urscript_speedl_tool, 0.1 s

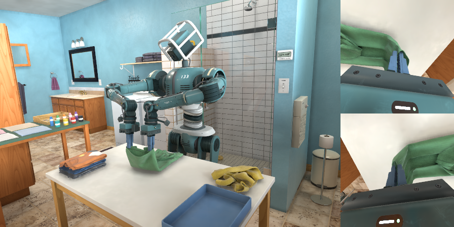R -233 396 1151, -7 99 -12, 50 14 86, 4. L -118 397 1095, -7 99 -12, -50 -14 -85, 4. Base. Camera 1382, -1 20 98, 100 5 0

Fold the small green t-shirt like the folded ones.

speedl(in_tool([0.000, 0.000, 0.000, 0.00, 0.00, 0.00]), a=5) # right
rq_move(240) # right
speedl(in_tool([0.000, 0.000, 0.000, 0.00, 0.00, 0.00]), a=5) # left
rq_move(239) # left
set_base([-0.018, -0.005, 0.00])
